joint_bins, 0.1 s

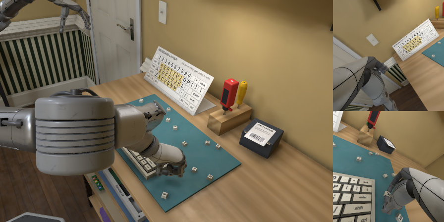R joints 102 85 -121 116 -130 55 -80, 558 -423 33, 5 -3 -100, 86 -50 5, 4, tips 17 36 122, 19 65 124, 7 47 79, -11 44 70. L joints 55 74 -19 130 75 -100 59, 568 321 294, 0 0 -100, -100 0 0, 104, tips 9 10 133, 25 -112 135, 7 -113 135, -11 -113 131. Torso joints 713. Base. Camera 195 -836 675, 51 63 -58, 80 -60 5

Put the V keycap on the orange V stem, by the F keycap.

132 118 128 131 133 143 147 5 128 128 128 128 128 128 128 128 128 128 128 128 128 128 128 127 128 128 128 255 128 128 128 128 128 128 128 128 128 128 128 128 128 128 128 128
